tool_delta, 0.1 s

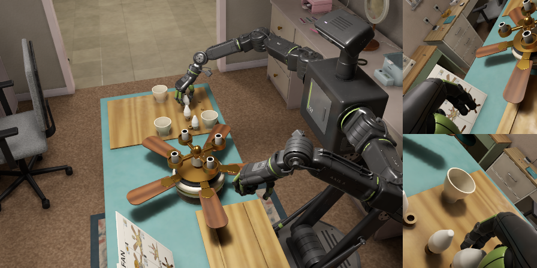R -118 1127 1655, 0 100 0, -86 0 -51, 26, tips 15 25 124, 24 65 125, 6 67 125, -10 40 61, -20 39 55. L 117 852 785, 0 100 0, 92 0 -39, 49, tips 15 -15 124, 24 -78 125, 6 -79 126, -9 -40 66, -22 -39 60. Base. Camera 1220, -2 63 78, 100 4 0

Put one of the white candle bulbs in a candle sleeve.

R511502450500500496485t502520495i498489497m500491497r500500497l500500498 L500500500500500500501t500501500i500500500m500499500r500500500l500500499 B500500500
